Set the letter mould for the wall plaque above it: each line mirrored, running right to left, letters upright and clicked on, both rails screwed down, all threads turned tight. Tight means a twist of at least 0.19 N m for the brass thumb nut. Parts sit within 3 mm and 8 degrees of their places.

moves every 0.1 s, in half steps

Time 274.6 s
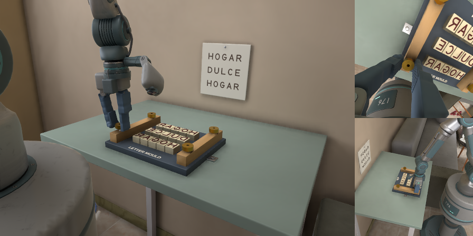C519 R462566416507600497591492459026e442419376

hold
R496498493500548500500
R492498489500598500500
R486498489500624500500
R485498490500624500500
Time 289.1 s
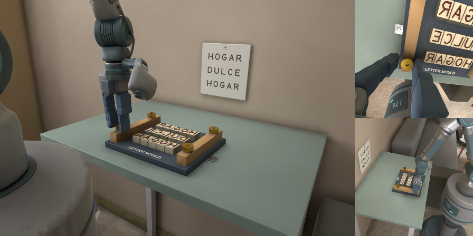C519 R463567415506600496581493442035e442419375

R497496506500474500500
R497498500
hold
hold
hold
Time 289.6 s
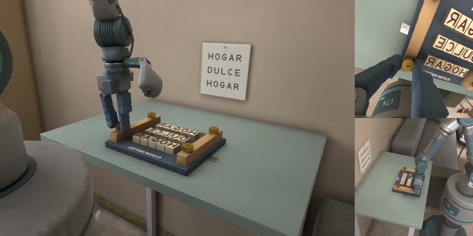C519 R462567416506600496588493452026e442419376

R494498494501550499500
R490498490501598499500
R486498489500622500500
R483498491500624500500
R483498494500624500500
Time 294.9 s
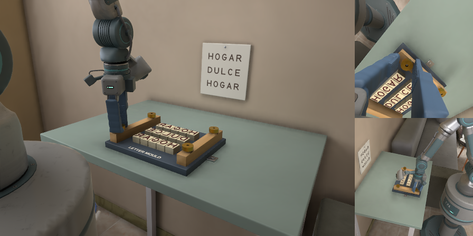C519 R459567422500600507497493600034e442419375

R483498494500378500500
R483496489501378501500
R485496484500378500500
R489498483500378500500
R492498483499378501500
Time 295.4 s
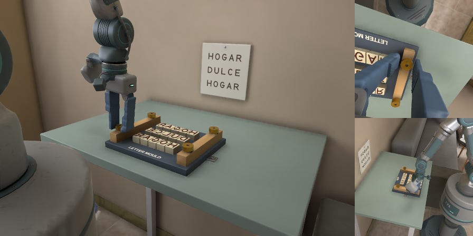C519 R455567419495600503411494545034e442419375

R496498482499378501500
R499498482499378501500
R503498480500378500500
R504498482500378500500
R509498483500378500500
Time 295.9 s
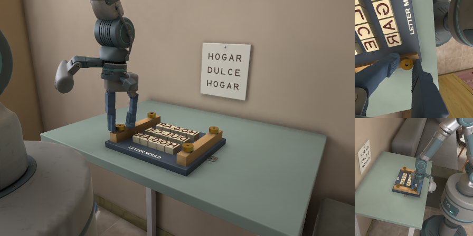C519 R456567415494600496418493443034e443419375

R511498486500378500500
R516498490499378499500
R516498493499378499500
R517498497499378499500
R514498500500386500500
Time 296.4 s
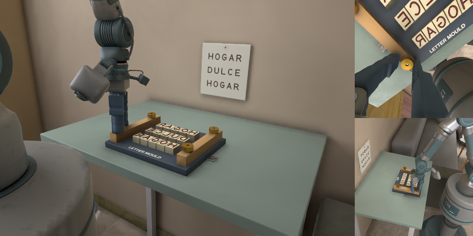C519 R460567414501600493511493401034e443419376

R508496503500416500500
R504496504500450500481
R500498503501478499500
hold
hold
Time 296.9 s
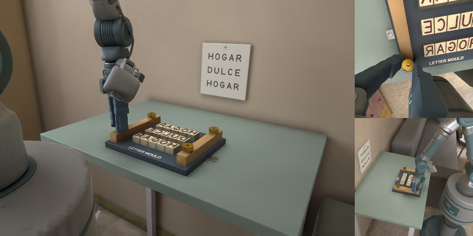C519 R461567415504600494551493415026e442419376

hold
R499498499500500500500
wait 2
R493498496500550500500
R486498494500598500500
R483498497500624500500
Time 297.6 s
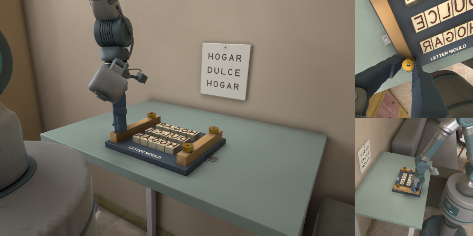C519 R460567414502600493521493403026e442419376

R483498500500624500500
R483498503500624500500
R486498506501624501500
R487498507501626501500
R490498510501626501500
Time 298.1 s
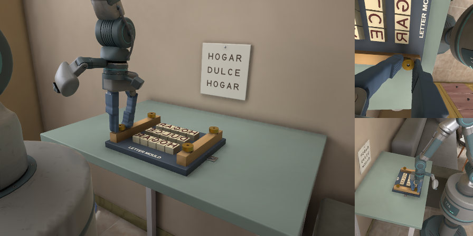C519 R457567416495600495423493437026e443419376

R491498511500626500500
R496498513500624500500
R498498513501624499500
R501498513503624500500
R504498510501626499500
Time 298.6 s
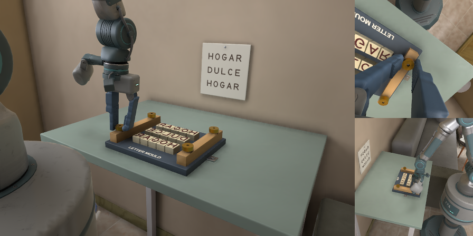C519 R456567419493600502408493540026e443419376

R506498509501620499500
R506498506501592499500
R504498501501562499500
R503498500500546500500
R501498499500542500500
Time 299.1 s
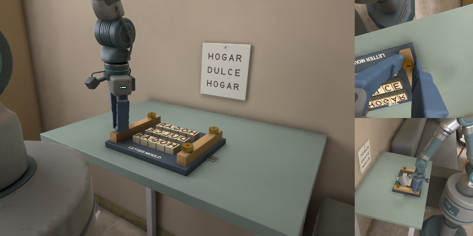C519 R458567421497600506460493591026e443419375

R501498499500540500500
R501498499500542500500
R504498499500558500500
R506498497500574500500
R507498496500582500500
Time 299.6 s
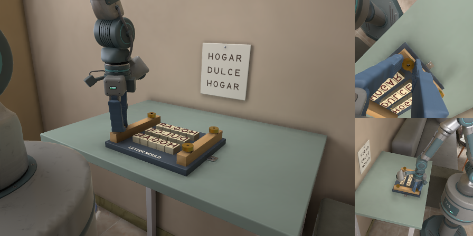C519 R460567421500600507506493600026e443419375

R507498496499580499500
R504498496499562499500
R501498496500542500500
R500498497500530500500
R499498496500528500500
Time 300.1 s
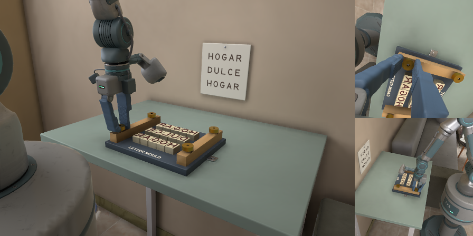C519 R461567421504600506553493585026e442419375

R499498496500526500500
R500498494500530500500
R501498493500550500500
R503498492500566500500
R501498493500558500500
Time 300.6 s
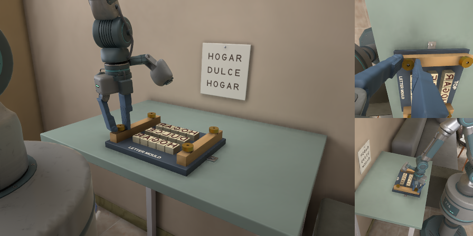C519 R462567420506600504581493559026e442419375

R500498494500542500500
R499498499500492500500
hold
hold
hold
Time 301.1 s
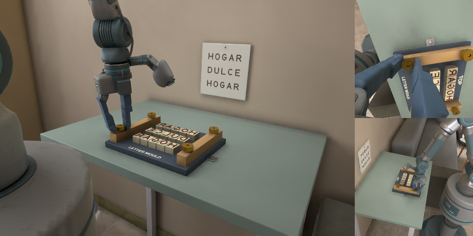C519 R462567420506600504584493554026e442419375

hold
R499498496500520500500
R501498493500538500500
R500498494500534500500
hold
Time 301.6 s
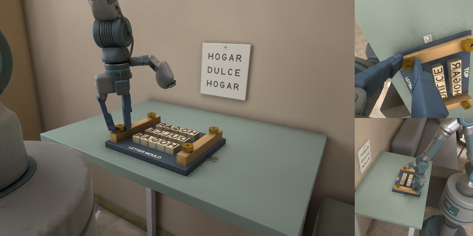C519 R463567419506600503592493538026e442419375

hold
hold
R499498496499518499500
R500498494499532499500
R500500494500528500500
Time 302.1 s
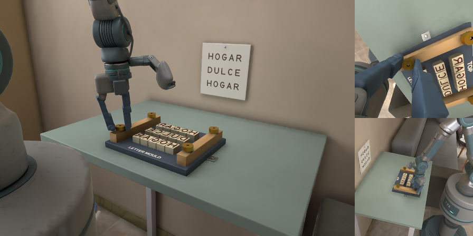C519 R463567419507600501596493526026e442419376

hold
hold
R499498499500500500500
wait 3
R499498499500500500510
R499498499500500500509
hold
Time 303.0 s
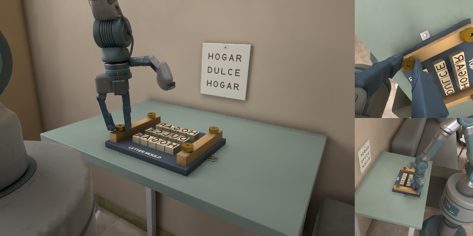C519 R463567419507600501597493523033e442419376

hold
R499496499
R500486497
R500470497
R499442496500500503500
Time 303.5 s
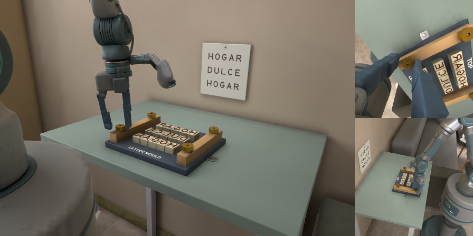C519 R463565418507600501597493523035e441418374

R497416497500500506525
R496402499499500507500
R496402499497500508500
R496420499
R499442499499500504500
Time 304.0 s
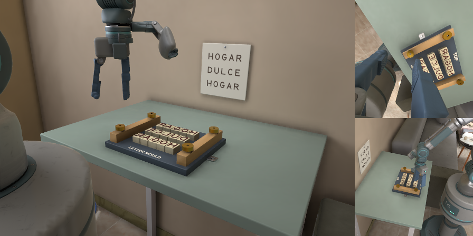C519 R462543418501600500597499523060e436411357

R499470499
hold
hold
hold
R499496496
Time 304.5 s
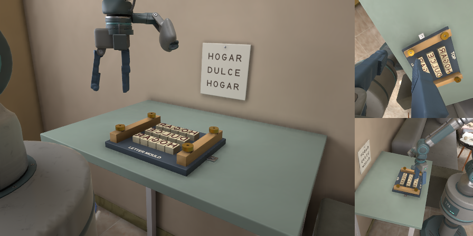C519 R462540419500600500597500523060e435410355

hold
hold
R499498499
hold
hold
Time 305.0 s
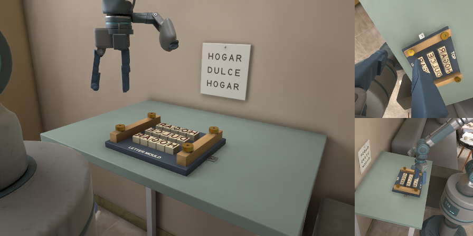C519 R462539418501600500597500523060e435410355

hold
hold
hold
hold
hold
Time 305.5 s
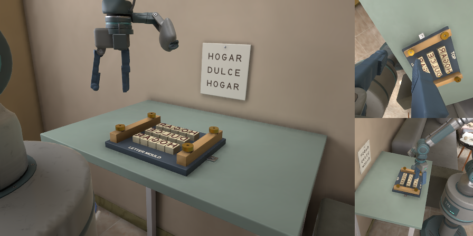C519 R462539418501600500597500523060e435410355

done
